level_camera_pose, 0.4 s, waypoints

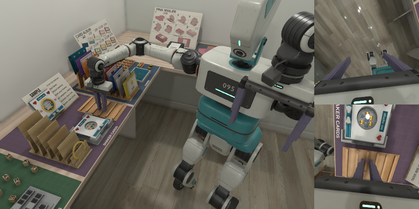R -260 726 871, 0 100 0, -95 0 31, 20. L 278 385 388, 0 100 0, -76 0 65, 128. Base. Camera 1603, 3 62 78, 100 -4 0
R435682468500600500405500531020 L569596347500600500424500565128 B500500500

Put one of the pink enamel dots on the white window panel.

R435682468500600500405500531009
